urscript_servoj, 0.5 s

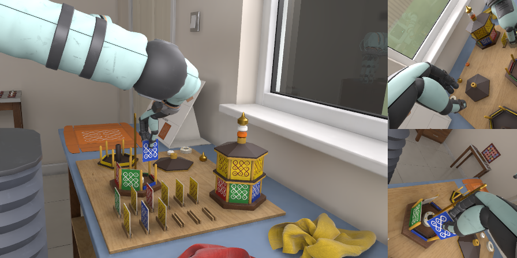R joints 75 24 -73 75 125 -69 -40, 441 70 148, -1 1 -100, -39 92 2, 0, tips 13 35 104, 18 45 105, 3 43 106. L joints 33 82 -23 123 92 -72 44, 450 289 271, 0 0 -100, -91 42 0, 23, tips 13 -21 105, 18 -57 106, 4 -57 105. Torso joints 275. Base. Camera 172 -770 415, 41 88 -25, 91 -42 3
servoj([1.3085, 0.4130, -1.2809, 1.3009, 2.1861, -1.2053, -0.7021]) # right
rq_move(255) # right
set_thumb([0.013, 0.035, 0.104]) # right
set_index([0.018, 0.045, 0.105]) # right
set_middle([0.003, 0.043, 0.106]) # right
servoj([0.5720, 1.4228, -0.4088, 2.1485, 1.6028, -1.2498, 0.7666]) # left
rq_move(182) # left
set_thumb([0.013, -0.021, 0.105]) # left
set_index([0.018, -0.057, 0.106]) # left
set_middle([0.004, -0.057, 0.105]) # left
set_torso([0.275])
set_base([0.000, 0.000, 0.0000])

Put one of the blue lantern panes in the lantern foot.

servoj([1.2932, 0.3517, -1.2684, 1.2077, 2.2350, -1.2903, -0.8223]) # right
set_thumb([0.014, 0.046, 0.100]) # right
set_index([0.017, 0.039, 0.103]) # right
set_middle([0.004, 0.039, 0.104]) # right
rq_move(183) # left
set_base([0.000, 0.000, -0.0001])
